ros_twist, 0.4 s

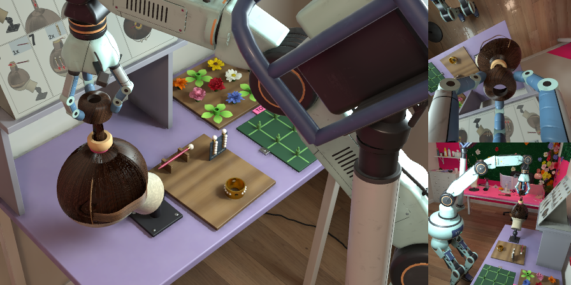R 499 305 402, -1 1 -100, 70 72 0, 54, tips 0 -35 146, 31 18 147, -30 17 147. Base. Camera -351 687 1158, 58 -45 -68, -57 -82 5

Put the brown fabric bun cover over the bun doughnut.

twist: {linear: {x: -0.006, y: -0.002, z: -0.045}, angular: {x: 0.00, y: 0.00, z: 0.00}}
gripper: {position: 0.040}
thumb: {thumb_x: 0.000, thumb_y: 0.000, thumb_z: 0.000}
index: {index_x: 0.000, index_y: 0.000, index_z: 0.000}
middle: {middle_x: 0.000, middle_y: 0.000, middle_z: 0.000}
cmd_vel: {linear: {x: 0.000, y: 0.000}, angular: {z: 0.000}}
